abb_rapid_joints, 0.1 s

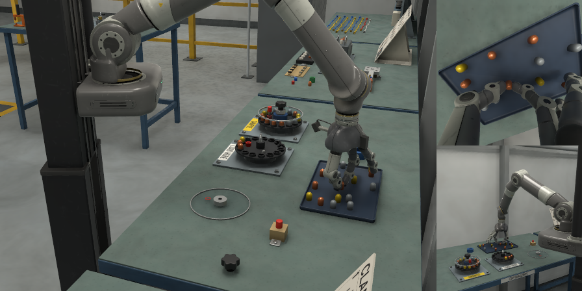R joints 2 56 -19 85 15 48 -87, 673 -149 40, 4 3 -100, 75 66 5, 9, tips 0 -18 175, 30 112 167, 0 14 177, -30 111 167. Torso joints 872. Base. Camera 316 -1314 666, 1 91 -41, 100 -2 0
MoveAbsJ [1.8,56.2,-19.0,85.4,15.2,48.4,-87.4], vmax, fine, tool0;
g_MoveTo 9.1;
Set_thumb [0.0,-18.2,174.8];
Set_index [30.3,112.2,166.6];
Set_middle [0.0,14.2,177.0];
Set_ring [-30.3,110.8,167.0];
Set_torso [872.0];
Set_base [0.0,0.0,0.0];

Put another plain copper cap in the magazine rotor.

MoveAbsJ [0.0,51.0,-19.6,91.1,14.6,47.8,-86.5], vmax, fine, tool0;
g_MoveTo 0.0;
Set_thumb [0.0,-4.7,169.3];
Set_index [30.3,104.1,171.6];
Set_middle [0.0,-7.3,167.5];
Set_ring [-30.3,103.0,171.4];
